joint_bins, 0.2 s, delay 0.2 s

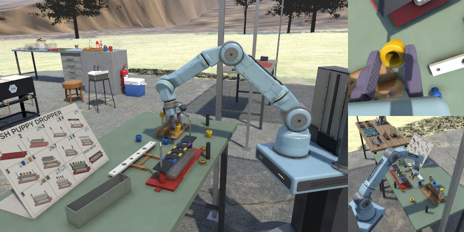R joints 20 42 0 83 -15 82 3, 579 -163 129, -17 20 -96, 77 64 0, 33. Torso joints 514. Camera 799 1012 596, -17 -93 -33, -98 19 -2

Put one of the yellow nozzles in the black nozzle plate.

117 127 135 130 129 123 147 86 128
